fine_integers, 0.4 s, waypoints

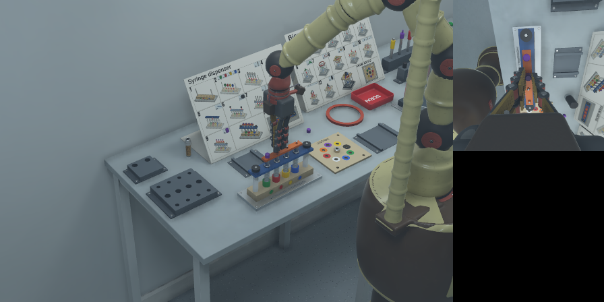R 414 250 183, -1 -1 -100, 100 3 -1, 12. Base. Camera -959 1381 1460, 66 -45 -59, -57 -82 -1
41410,25016,18292,-21890,-22523,186,1223,0,0,0

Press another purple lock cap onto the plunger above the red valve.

41279,24889,16205,-21895,-22529,163,32,1,7,-1
